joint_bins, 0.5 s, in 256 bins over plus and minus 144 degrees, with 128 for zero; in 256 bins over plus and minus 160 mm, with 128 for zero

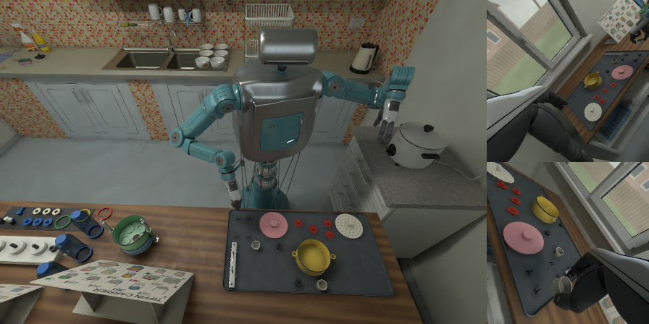R joints -15 47 -10 140 15 -73 33, 330 -282 125, 2 -9 -100, 99 13 0, 18, tips 15 24 124, 15 69 125, 7 45 63. L joints 14 67 32 136 94 -100 13, 319 340 401, 0 0 -100, -88 48 0, 96, tips 15 12 123, 21 -106 124, 4 -106 125. Torso joints 390. Base. Camera 849 -374 991, -65 17 -74, 26 97 0

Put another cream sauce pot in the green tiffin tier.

107 130 155 127 136 133 131 6 128 128 128 128 128 128 128 128 128 128 128 128 128 128 128 128 255 128 128 128 128 128 128 128 128 128 128 128 128 128
